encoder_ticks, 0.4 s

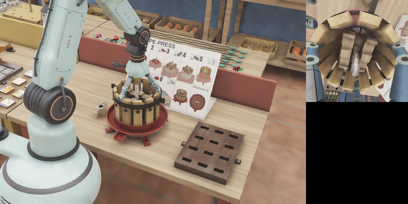R joints 15 13 124 3 36 -1, 367 -97 173, 0 0 -100, 97 -26 0, 142, tips 0 -93 140, 78 43 142, -78 43 143. Torso joints 291. Base. Camera -660 -647 946, 74 35 -58, 44 -90 2
2213,2195,3456,2078,2463,2032,142,0,-93,140,78,43,142,-78,43,143,291,0,0,2048

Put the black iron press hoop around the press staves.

2213,2209,3460,2079,2445,2032,142,0,-110,128,94,55,130,-94,56,130,291,0,0,2048
